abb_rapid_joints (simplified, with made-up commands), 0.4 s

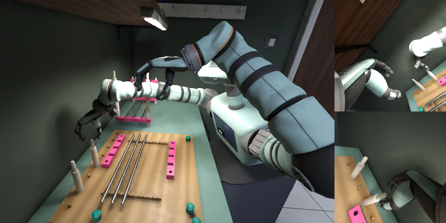R joints 125 24 -70 43 97 -90 69, 750 19 157, 0 0 -100, 100 9 0, 40, tips 12 13 105, 18 65 105, 3 66 105. L joints 143 83 -63 111 115 -101 86, 537 172 385, 41 -8 -91, -89 16 -42, 43, tips 9 -11 104, 18 -67 106, 4 -67 105. Torso joints 73. Base. Camera 576 566 512, -20 -88 -42, -98 20 4
T_ROB_R: MoveAbsJ [125.1,24.2,-70.0,42.9,96.8,-89.6,68.9], v10, fine, tool0;
T_ROB_R: g_MoveTo 40.1;
T_ROB_R: Set_thumb [12.2,12.8,104.6];
T_ROB_R: Set_index [18.0,65.3,105.0];
T_ROB_R: Set_middle [3.2,65.6,105.2];
T_ROB_L: MoveAbsJ [142.6,82.7,-62.6,111.2,114.5,-100.6,85.7], v10, fine, tool0;
T_ROB_L: g_MoveTo 43.4;
T_ROB_L: Set_thumb [9.0,-10.7,104.3];
T_ROB_L: Set_index [17.9,-66.5,105.7];
T_ROB_L: Set_middle [3.5,-66.8,105.2];
Set_torso [73.1];
Set_base [0.0,0.0,0.0];

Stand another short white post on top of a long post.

T_ROB_R: MoveAbsJ [119.9,26.3,-71.5,50.1,92.4,-85.8,72.6], v150, fine, tool0;
T_ROB_R: g_MoveTo 40.0;
T_ROB_R: Set_thumb [12.4,13.0,104.6];
T_ROB_R: Set_index [17.9,64.5,105.8];
T_ROB_R: Set_middle [3.3,66.2,105.2];
T_ROB_L: MoveAbsJ [142.7,82.7,-62.6,111.2,114.5,-100.7,85.7], v10, fine, tool0;
T_ROB_L: Set_thumb [8.9,-10.9,104.3];
T_ROB_L: Set_index [17.9,-66.0,105.6];
T_ROB_L: Set_middle [3.4,-66.4,105.9];
